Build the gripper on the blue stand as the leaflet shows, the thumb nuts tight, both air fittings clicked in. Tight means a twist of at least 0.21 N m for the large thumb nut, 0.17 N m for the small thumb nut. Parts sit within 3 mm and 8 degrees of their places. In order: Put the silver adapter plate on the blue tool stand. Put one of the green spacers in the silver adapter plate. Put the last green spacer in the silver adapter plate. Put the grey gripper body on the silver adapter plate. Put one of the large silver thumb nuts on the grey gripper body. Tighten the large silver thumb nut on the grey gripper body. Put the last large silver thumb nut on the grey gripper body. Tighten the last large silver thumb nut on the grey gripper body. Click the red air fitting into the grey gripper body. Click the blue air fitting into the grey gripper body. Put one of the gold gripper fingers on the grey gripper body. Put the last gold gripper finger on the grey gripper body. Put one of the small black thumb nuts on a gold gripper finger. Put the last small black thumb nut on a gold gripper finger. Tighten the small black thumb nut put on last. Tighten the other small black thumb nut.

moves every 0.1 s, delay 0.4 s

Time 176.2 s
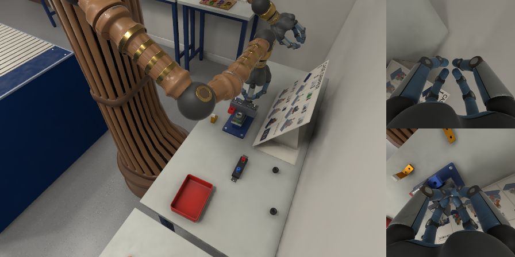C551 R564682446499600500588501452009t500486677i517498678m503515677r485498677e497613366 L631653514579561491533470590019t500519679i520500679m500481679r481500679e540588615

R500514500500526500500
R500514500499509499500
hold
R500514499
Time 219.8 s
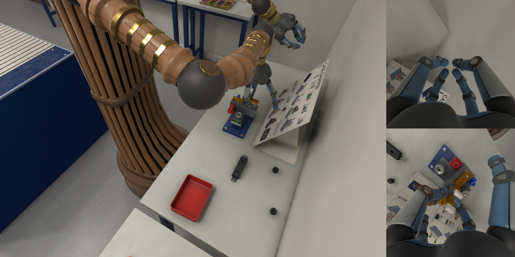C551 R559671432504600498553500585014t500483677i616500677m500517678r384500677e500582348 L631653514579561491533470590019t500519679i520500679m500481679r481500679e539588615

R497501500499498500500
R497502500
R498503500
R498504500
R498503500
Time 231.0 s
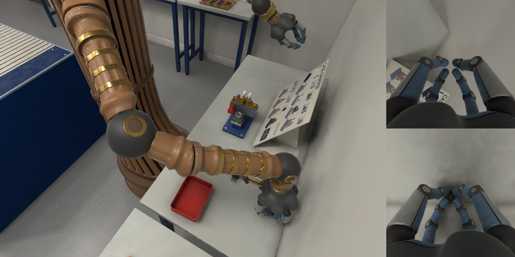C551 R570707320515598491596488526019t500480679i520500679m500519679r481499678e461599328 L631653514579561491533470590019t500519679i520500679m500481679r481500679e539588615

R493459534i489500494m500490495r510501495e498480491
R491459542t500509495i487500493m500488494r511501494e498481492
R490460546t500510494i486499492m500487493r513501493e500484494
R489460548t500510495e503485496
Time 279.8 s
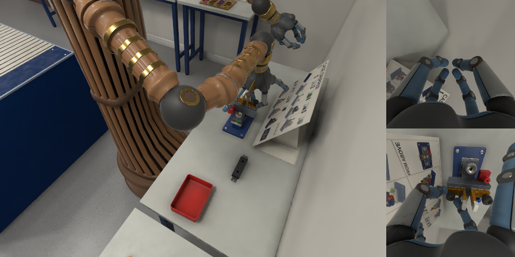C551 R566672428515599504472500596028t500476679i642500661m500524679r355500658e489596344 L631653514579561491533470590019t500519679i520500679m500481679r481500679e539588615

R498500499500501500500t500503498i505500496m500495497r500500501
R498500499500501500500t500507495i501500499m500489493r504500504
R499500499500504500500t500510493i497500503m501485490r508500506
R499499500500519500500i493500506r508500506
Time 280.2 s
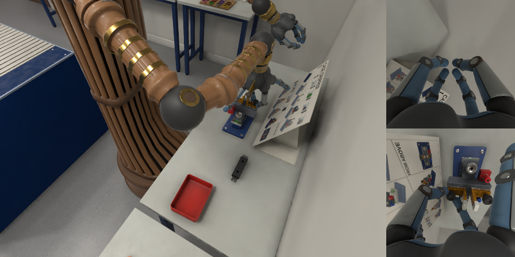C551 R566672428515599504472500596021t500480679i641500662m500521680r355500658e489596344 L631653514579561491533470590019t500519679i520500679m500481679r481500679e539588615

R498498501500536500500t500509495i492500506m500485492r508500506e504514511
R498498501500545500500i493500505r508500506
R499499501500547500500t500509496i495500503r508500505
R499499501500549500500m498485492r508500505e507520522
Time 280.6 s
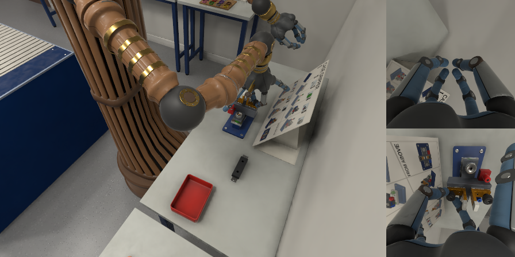C551 R566672428515599503479500598018t500482678i639500664m500520679r360500662e489598345 L631653514579561491533470590019t500519679i520500679m500481679r481500679e539588615

R499499501499550500500i501500499m497485492r508500505
R500499501499550500500t500509495r508500505
R500499501499550500500r509500505e506520526
R500499501499537499500r509500504
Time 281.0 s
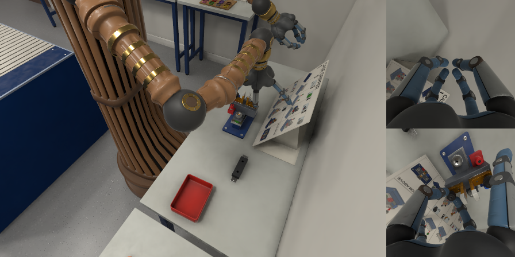C551 R566672428514599494545499589018t500482678i627500672m502519678r370500669e491607352 L631653514579561491533470590019t500519679i520500679m500481679r481500679e539588615

R499499500499517499500
hold
hold
Rt500507496i503500498m498490495e504494497
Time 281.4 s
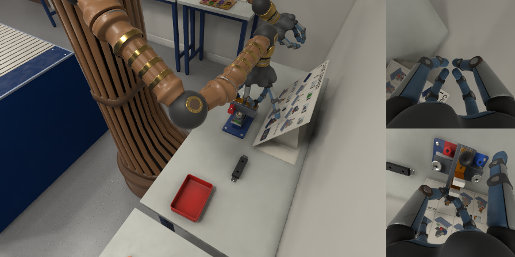C551 R566672428505599486594501535018t500481679i624500674m501519678r379500675e492615362 L631653514579561491533470590019t500519679i520500679m500481679r481500679e539587615

R499499500501496500500t500502499i501500499m500497499e505489494
R499498499504480502500t500499500i501500500m500501500e500487487
R499499498507463504500t500499500m500501500
R499499498506454504500t500499500m501502500
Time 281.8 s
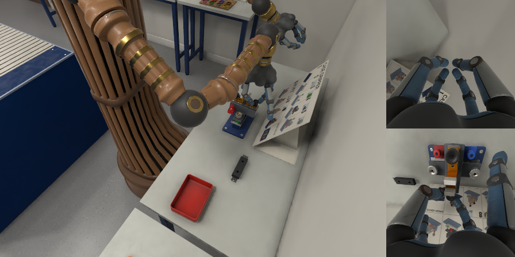C551 R566672428504599485596500528018t500481679i624500674m500519678r384500676e493615362 L631653514579561491533470590019t500519679i520500679m500481679r481500679e539588615

R498499498503451502500t500498499m501502499e500479483
R498499498501450500500t500497499i502500499m501503499r496500498
R498499499501451500500m500502500
R498499500501451497500t500499500i502500499e498481486
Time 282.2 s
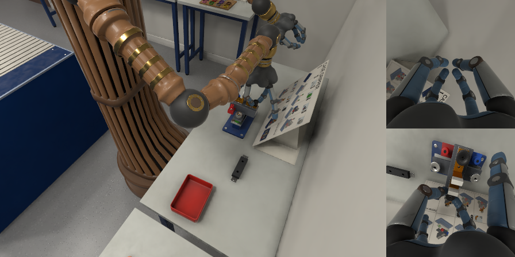C551 R566672428505600492579501562022t500479679i624500674m500521679r384500676e492609356 L631653514579561491533470590019t500519679i520500679m500481679r481500679e539588615

R497499498501450492500i509500494r488500494
R497499497501462492500i513500491m499501500r485500492
R497499498501483496500i509500493r484500490
Ri511500491r486500490
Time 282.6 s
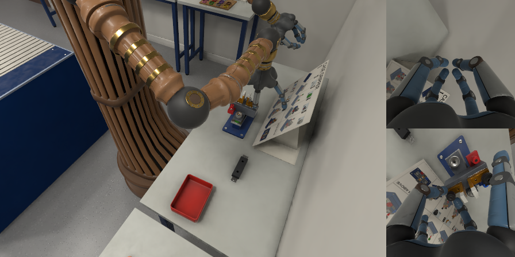C551 R566672428508600499515500599027t500476678i626500673m501523678r381500675e492600349 L631653514579561491533470590019t500519679i520500679m500481679r481500679e539588615

Ri509500493r488500491
Ri508500493r491500493
Rt500504500m500496500
R498499500500501500500
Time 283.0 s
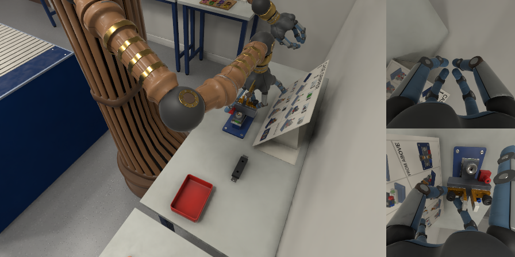C551 R566672427515599505471500596028t500476678i636500666m500524678r365500666e488597344 L631653514579561491533470590019t500519679i520500679m500481679r481500679e539588615

Rt500504500m500496500
R499499500500501500500t500504500m500496500
R499499499500502500500t500499500m500495500
Rt500502499m500496498r501500501
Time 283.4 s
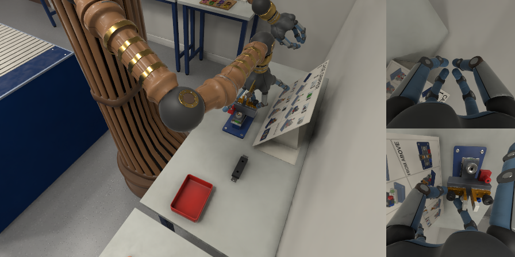C551 R566672428515599505472500596025t500478678i642500661m500523679r355500658e488597344 L631653514579561491533471590019t500519679i520500679m500481679r481500679e539587615

R499500500500513500500t500506496i501500499m500490494r505500504
R499500500500531500500t500511494i496500503m500486491r507500506
R499499501500543500500i493500505r508500506e505517515
R499499501499548500500i493500505m498486492r508500506
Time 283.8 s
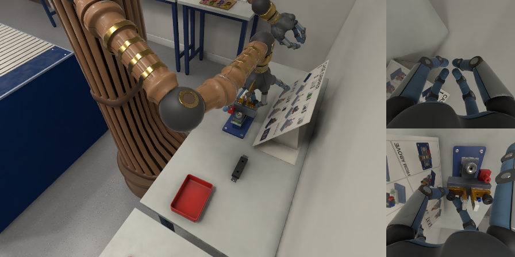C551 R566672428515599504474500597021t500480679i642500662m500520680r354500658e489597345 L631653514579561491533470590019t500519679i520500679m500481679r481500679e539587615

R499499501499549500500t500509496i496500503r508500506
R499499501499549499500r508500505
R500499501499550499500i501500499r508500505e507520524
R500499501500551500500t500509495r508500505
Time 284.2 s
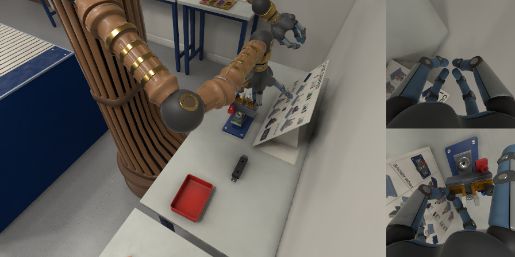C551 R566672428515599497522499597018t500481678i632500669m501519678r362500664e490605350 L631653514579561491533470590019t500519679i520500679m500481679r481500679e539588615

R500499501500543500500m498487493r508500505
R499499500500523500500r509500505
hold
R499499500499500499500
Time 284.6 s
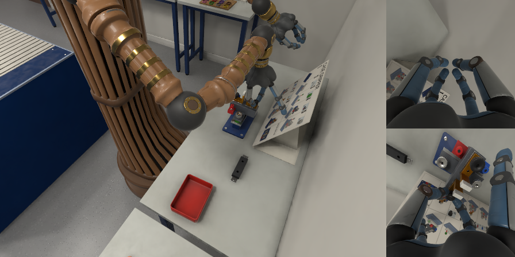C551 R566672428509599487583500555018t500481679i628500672m501519678r372500670e492615360 L631653514579561491533470590019t500519679i520500679m500481679r481500679e539588615

Rr504500501
hold
Rt500506497i503500498m499492496r501500500e503494498
R499499499500499500500t500501499i501500500m500499499r497500499e505490496
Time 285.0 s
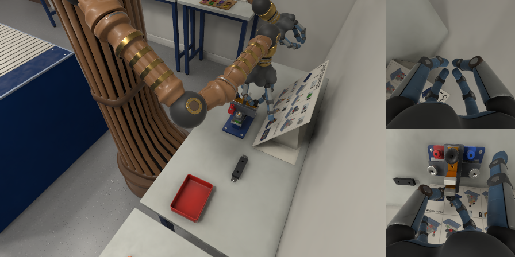C551 R566672428504599485596500528018t500481678i624500674m500519678r381500676e492618364 L631653514579561491533470590019t500519679i520500679m500481679r481500679e539588615

R499499499502493501500t500499500m500501500e505484490
R499499498505478502500t500499500m500502500e502480483
R499499498507465503500t500498500i501500500m500502500
R498499497506457503500m500502500
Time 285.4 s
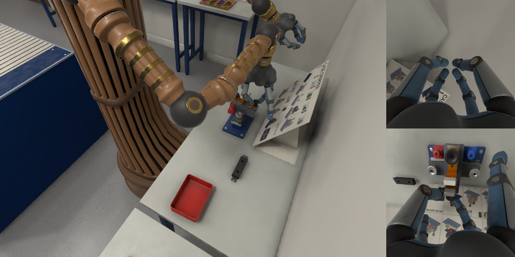C551 R566672428504599484596500528019t500481678i624500674m500519678r384500676e493615363 L631653514579561491533470590019t500519679i520500679m500481679r481500679e539588615

R498499498503452502500t500498499i502500499m500502500r497500499e501480485
R498499499501450501500i504500498r494500497
R499498500500450500500t500499500i509500494r489500494
R498499499500450497500m500501501r485500490e498481485
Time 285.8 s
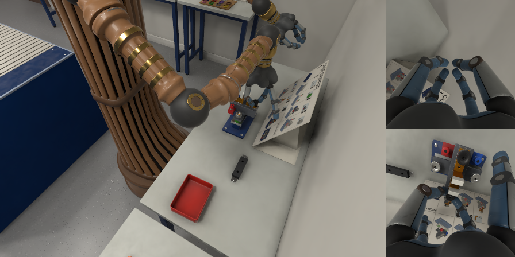C551 R566672428505600493579500562024t500478679i626500673m500521678r381500675e492608355 L631653514579561491533470590019t500519679i520500679m500481679r481500679e539588615

R497499498501450492500t500499501i512500491m500501501r484500489
R497499497501463492500i508500494r486500490
R497499498501484496500m500501500r490500492
R498499500501497499500i505500496
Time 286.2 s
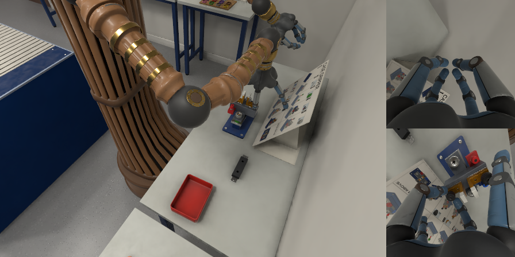C551 R566672428507600498524501597026t500477678i628500672m500523678r375500673e493601351 L631653514579561491533470590019t500519679i520500679m500481679r481500679e539588615

Ri505500495r497500497
Rt500501500i507500494m500499500
Rt500505500m500495500
R498500499500501500500
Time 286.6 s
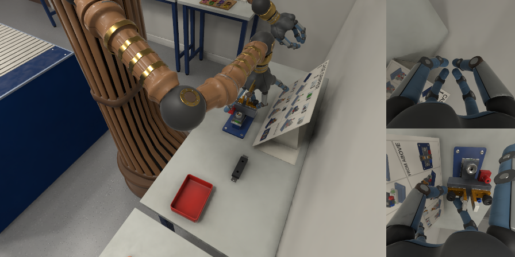C551 R566672428515599504471500596029t500476679i639500664m500524679r357500660e489596344 L631653514579561491533470590019t500519679i520500679m500481679r481500679e539588615

Rt500505500m500495500
R498499500500501500500t500501499m500498499
R499499500500502500500t500504497i499500501m501493496r502500502
Rt500508495i494500505m501487492r507500506
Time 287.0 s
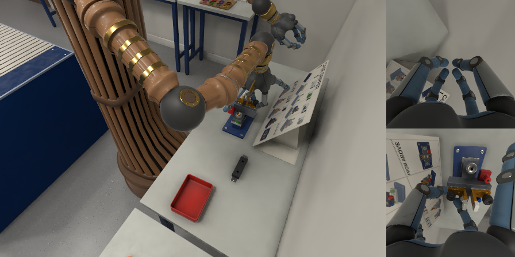C551 R566672428515599504472500596024t500478679i644500659m500522679r354500658e489597344 L631653514579561491533471590019t500519679i520500679m500481679r481500679e539588615

R499499500500513500500t500510495i490500508m500485492r508500506e502503504
R498499500500531500500r508500506
R498499501500543500500i492500506r508500506
R499499501500547499500i492500506r508500505e506519518
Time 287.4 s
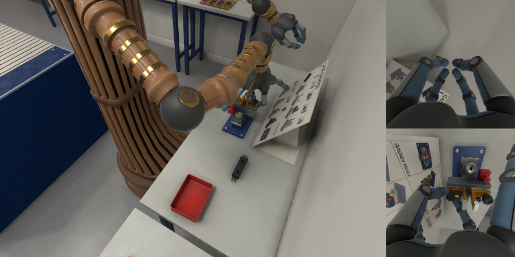C551 R566672428515599504474500597020t500481678i646500658m500520679r355500658e489597345 L631653514579561491533470590019t500519679i520500679m500481679r481500679e539588615

R499499501499549499500i492500505r508500505
R499499501499550500500i492500505r508500505
R500499501500550500500i492500505r508500505
R500499501500550500500i492500505r508500505e506520525
